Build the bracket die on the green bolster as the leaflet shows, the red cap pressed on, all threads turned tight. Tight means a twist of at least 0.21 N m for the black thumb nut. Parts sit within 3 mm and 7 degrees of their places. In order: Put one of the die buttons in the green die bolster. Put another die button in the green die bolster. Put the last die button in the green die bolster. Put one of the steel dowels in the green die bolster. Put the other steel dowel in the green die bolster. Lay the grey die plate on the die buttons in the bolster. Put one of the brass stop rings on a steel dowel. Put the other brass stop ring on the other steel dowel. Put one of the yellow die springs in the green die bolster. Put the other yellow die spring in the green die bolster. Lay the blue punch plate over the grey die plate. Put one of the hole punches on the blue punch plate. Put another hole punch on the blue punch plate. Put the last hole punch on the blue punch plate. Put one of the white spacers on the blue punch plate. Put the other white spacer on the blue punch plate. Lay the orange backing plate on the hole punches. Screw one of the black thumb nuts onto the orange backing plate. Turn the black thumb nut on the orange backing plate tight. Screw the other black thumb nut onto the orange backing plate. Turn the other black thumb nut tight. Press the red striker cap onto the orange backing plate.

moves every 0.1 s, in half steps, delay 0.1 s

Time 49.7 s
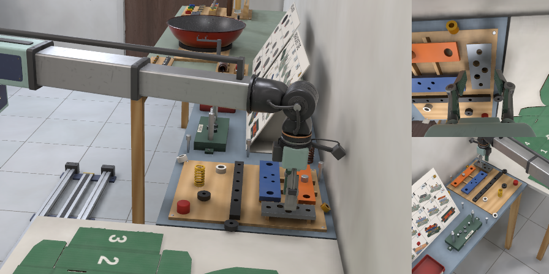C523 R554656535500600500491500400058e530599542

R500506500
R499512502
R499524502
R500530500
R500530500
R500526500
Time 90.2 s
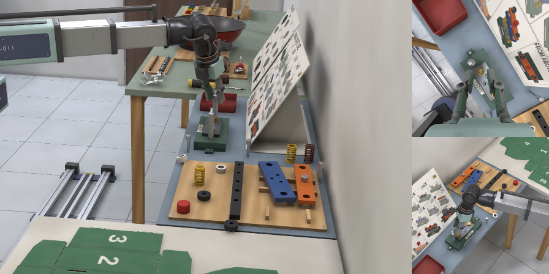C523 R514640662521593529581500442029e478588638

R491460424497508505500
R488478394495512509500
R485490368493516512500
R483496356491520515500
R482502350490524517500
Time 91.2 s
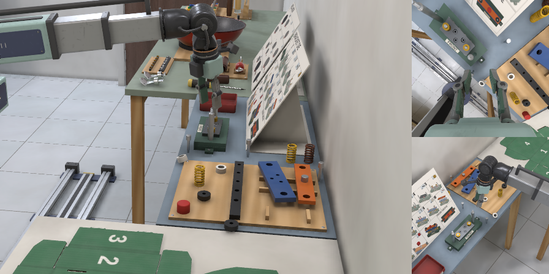C523 R509631618511598516566505425039e478579607

R480518349486528515500
R482522350484526514500
R483530353485524512500
R484540358486522510500
R486556381490518508500
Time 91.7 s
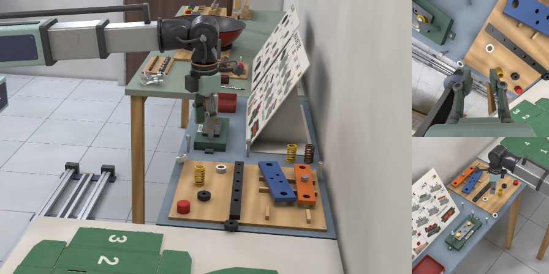C523 R506635588504600506550503413039e479581587

R489568411491514506500
R494566449
R497556475
R498536492
hold
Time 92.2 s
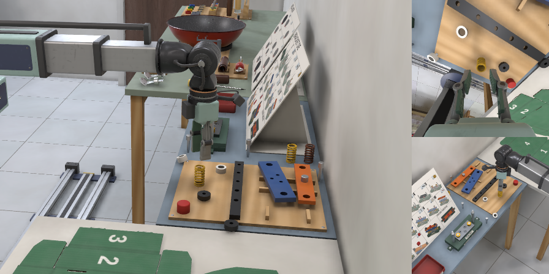C523 R504647572500600501542501409039e479591575

hold
hold
hold
R500508500
R500518500
R500534500
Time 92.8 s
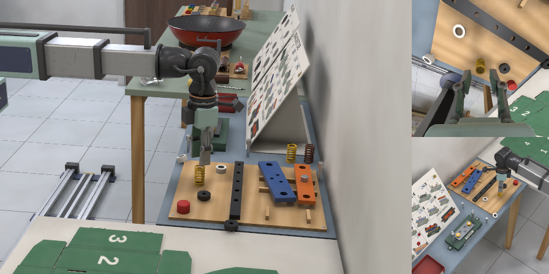C523 R504649571500600500542500409039e479593575

R500546500
R500544500
R500538500
R500524500
hold
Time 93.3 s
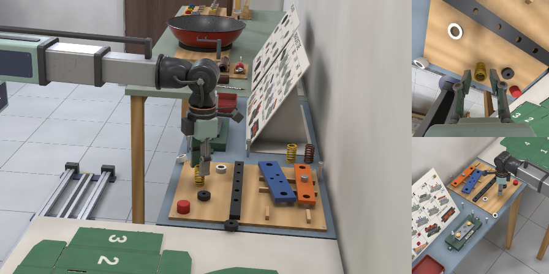C523 R504657571500600500542500409039e479599575

R500506500
hold
R500502500500500500475
hold
hold
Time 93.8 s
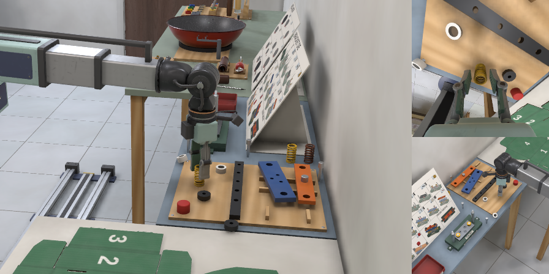C523 R504658571500600500542500409039e479601575

hold
hold
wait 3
R500486500
R501470503
R502440513
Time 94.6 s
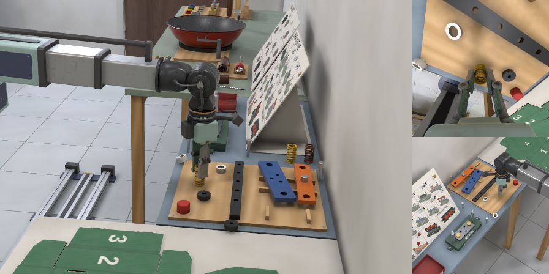C523 R504658571500600500542500409023e479600575

R503414525
R506396551
R508394575
R511402601
R512416618
